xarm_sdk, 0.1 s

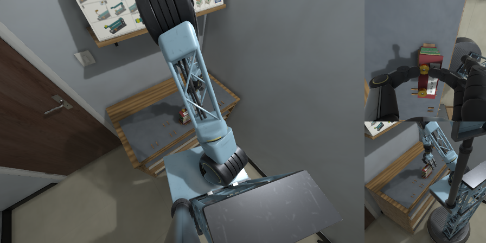R 561 -60 946, 0 0 -100, -94 -33 0, 16, tips 0 -23 159, 30 94 176, 0 16 160, -30 96 176. Base. Camera 4 185 1736, 48 -14 -86, -28 -96 0
arm.set_servo_cartesian([560.9, -59.6, 946.4, -179.8, -0.2, -70.8])
arm.set_gripper_position(92)
arm.move_thumb(0.0, -23.3, 158.8)
arm.move_index(30.3, 94.4, 175.8)
arm.move_middle(0.0, 16.4, 159.9)
arm.move_ring(-30.3, 95.5, 176.0)
base.move(0.0, 0.0, 0.0)

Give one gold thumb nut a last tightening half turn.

arm.set_servo_cartesian([561.2, -61.5, 945.0, -179.8, -0.2, -79.3])
arm.set_gripper_position(8)
arm.move_thumb(0.0, -7.4, 149.8)
arm.move_index(30.3, 94.5, 175.8)
arm.move_middle(0.0, -5.6, 146.9)
arm.move_ring(-30.3, 95.1, 176.2)
